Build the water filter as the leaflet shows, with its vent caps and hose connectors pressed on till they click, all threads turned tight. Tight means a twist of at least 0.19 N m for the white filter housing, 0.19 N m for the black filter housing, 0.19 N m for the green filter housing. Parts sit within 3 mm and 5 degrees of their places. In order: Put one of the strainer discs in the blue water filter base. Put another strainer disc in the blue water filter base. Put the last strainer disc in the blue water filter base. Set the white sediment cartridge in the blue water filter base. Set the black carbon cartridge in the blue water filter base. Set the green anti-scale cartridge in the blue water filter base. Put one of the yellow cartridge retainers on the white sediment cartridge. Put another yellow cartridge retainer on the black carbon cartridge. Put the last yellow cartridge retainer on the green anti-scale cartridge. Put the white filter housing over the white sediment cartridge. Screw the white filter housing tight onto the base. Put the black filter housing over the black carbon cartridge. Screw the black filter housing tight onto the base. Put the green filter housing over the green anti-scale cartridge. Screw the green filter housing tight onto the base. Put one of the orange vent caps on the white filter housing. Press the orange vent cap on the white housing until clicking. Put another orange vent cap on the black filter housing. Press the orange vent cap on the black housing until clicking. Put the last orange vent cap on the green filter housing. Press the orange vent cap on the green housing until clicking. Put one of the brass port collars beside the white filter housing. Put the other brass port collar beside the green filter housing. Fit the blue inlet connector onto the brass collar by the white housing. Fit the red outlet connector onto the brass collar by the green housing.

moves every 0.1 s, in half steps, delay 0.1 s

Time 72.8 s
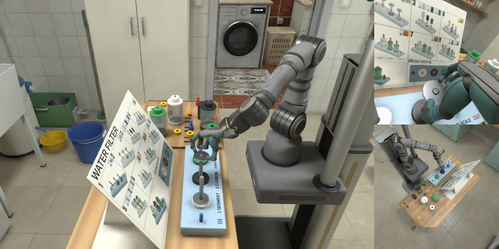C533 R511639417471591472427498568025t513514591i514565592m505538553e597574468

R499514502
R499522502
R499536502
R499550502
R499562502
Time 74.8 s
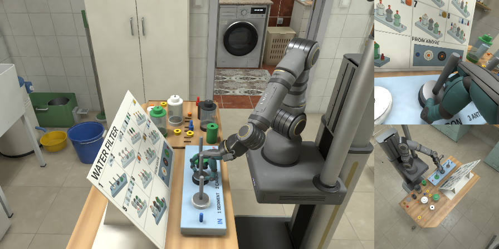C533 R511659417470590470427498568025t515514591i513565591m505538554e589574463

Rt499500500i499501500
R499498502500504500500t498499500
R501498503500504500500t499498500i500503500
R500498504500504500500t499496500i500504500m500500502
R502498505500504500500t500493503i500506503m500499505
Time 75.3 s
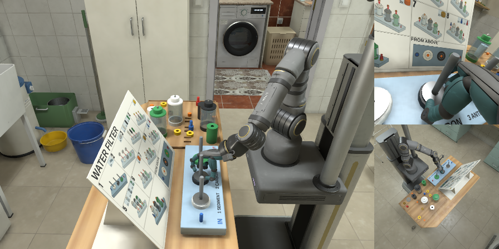C533 R511659417469590471428498569026t513513591i513566592m505538553e589574463

R500488504500504500500m500499506
R501474503t500496502m500499506
R499448502m500500504e518498524
R499424502m500500503
R500402500
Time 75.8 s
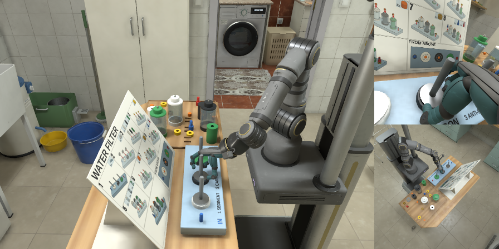C533 R511656417468590472430497571035t513506594i513572594m505536561e590574464

R499386502
R500382509
R502384521
R504396548
R507408580501502498500
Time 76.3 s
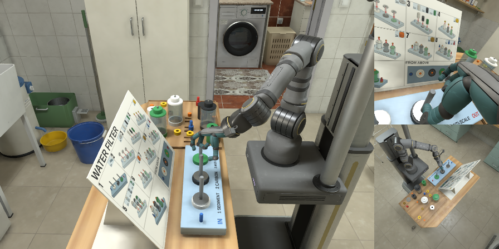C533 R511636418468590472430498571035t513506594i513572595m505537562e596574471

R510428612
R514444634502504496500
R517462646e573534577
R516474652502504496500e572540574
R517486655502504496500e568546568
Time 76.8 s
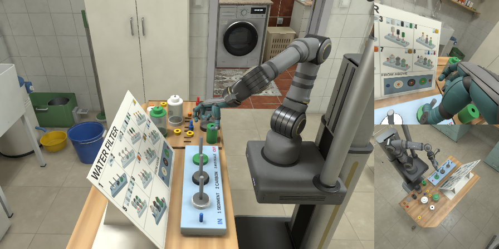C533 R514622437469591472431498572035t513506594i513572595m505537562e609577483

R516494657504504495500e565550560
R516502657504504495500e555556567
R517508655504504495500e544560573
R515516654504506495500e537564574
R515522654504506495500e535564562
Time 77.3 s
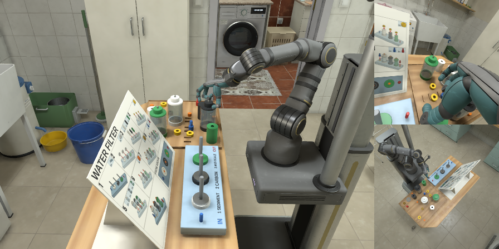C533 R517620467470592474432499573035t513506594i513572595m505537562e620587497

R514530652502506495500e536564552
R516534652502506495500e536560541
R515540650504506495500e535554529
R515546650504506495500e533548519
R513556645504506495500e529542513
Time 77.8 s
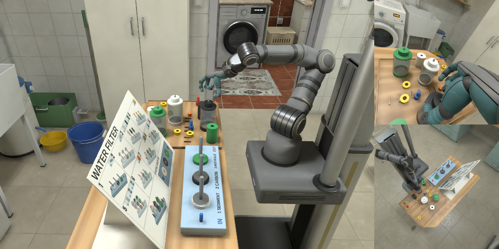C533 R521625496472593476434500575035t513506594i513572595m505537562e627599507

R514564643e524538511
R513576636504504495500e519534511
R514588629504504495500e515532511
R513602616e509530513
R511612602503504497500e507528514
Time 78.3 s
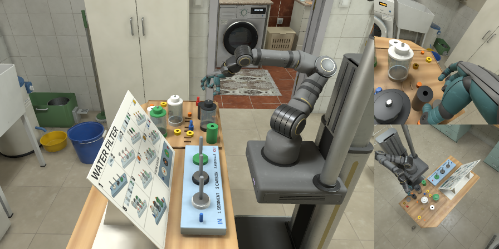C533 R524638522474594479436500577035t513506594i513572595m505537562e632607510

R508616578e502524514
R506612555e499520513
R503594532503502499500e498514510
R501572518e497508507
R498546508501502498500e495504506
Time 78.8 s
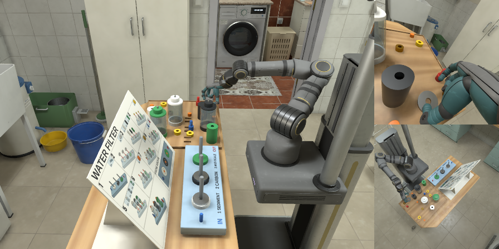C533 R526659537475595480437500578035t513506594i513572595m505537562e633612512

hold
hold
hold
R498500499
hold
hold
